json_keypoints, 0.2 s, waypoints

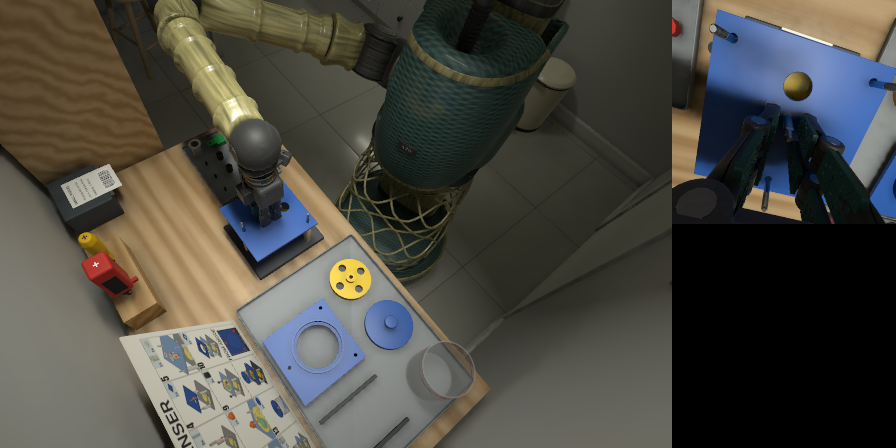R 632 -131 129, -1 1 -100, 27 96 0, 20. Camera 916 192 879, -42 -22 -88, -60 80 9
{"arm": {"points": [632.4, -131.9, 249.2, 626.1, -150.7, 129.1, 637.0, -111.8, 129.3]}}

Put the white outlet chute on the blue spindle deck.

{"arm": {"points": [632.9, -132.5, 269.9, 626.4, -151.2, 149.8, 637.2, -112.3, 150.0]}}
